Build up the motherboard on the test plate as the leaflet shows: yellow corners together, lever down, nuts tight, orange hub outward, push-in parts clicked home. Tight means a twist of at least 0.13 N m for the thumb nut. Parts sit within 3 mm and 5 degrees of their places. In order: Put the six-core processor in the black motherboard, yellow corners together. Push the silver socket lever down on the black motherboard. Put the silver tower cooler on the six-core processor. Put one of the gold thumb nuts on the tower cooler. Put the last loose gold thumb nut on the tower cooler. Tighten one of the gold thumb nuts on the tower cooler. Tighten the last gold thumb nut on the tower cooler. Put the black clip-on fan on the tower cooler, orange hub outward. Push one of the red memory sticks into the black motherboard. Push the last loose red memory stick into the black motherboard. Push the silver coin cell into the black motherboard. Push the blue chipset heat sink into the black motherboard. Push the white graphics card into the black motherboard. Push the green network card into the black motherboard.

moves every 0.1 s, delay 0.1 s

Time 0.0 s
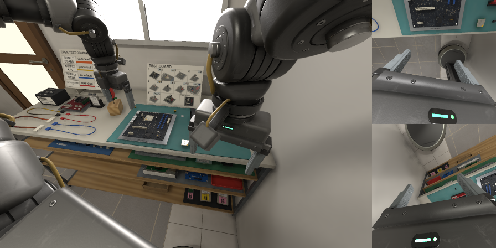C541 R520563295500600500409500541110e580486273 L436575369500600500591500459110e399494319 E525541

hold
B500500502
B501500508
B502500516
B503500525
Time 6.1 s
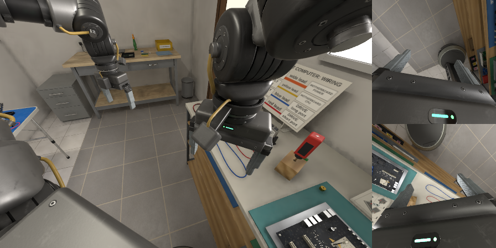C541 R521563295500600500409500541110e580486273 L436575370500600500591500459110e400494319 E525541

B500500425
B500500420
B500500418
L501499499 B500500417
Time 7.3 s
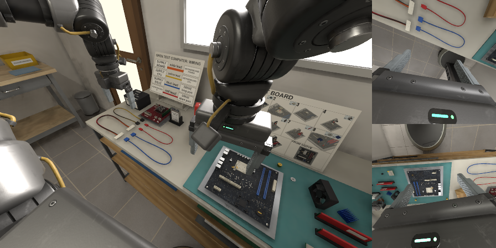C541 R521564295500600500409500541110e580486273 L436575370500600500591500459110e400494319 E525541

B500500451
B500500460
L499500500 B500500469
L498500500 B500500478
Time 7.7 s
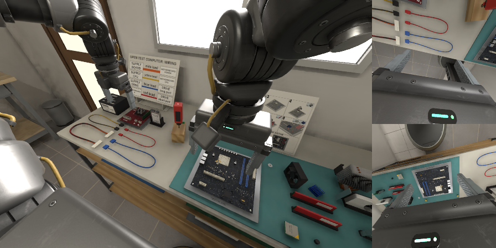C541 R521564295500600500409500541110e580486273 L436575369500600500591500459110e399494319 E525541

B500500487
R499500500 L498500499
hold
hold
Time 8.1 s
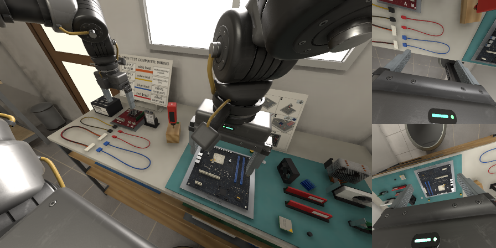C541 R520564295500600500409500541110e580486273 L436575369500600500591500459110e399494319 E525541

hold
hold
hold
E486503
E459509
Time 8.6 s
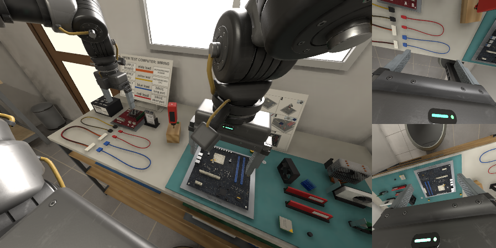C541 R520564295500600500409500541110e580486273 L435575369500600500591500459110e399494319 E524541

E424516
E394523
E376526
E375527
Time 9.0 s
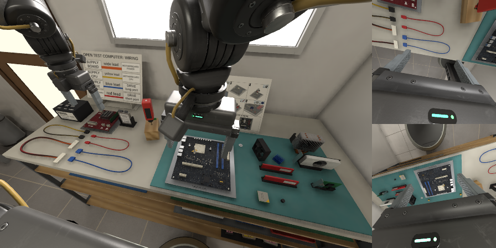C545 R499562298500600500401500511110e563485296 L396574342500600500599500490110e377492283 E506545

E393523
E426516
hold
hold
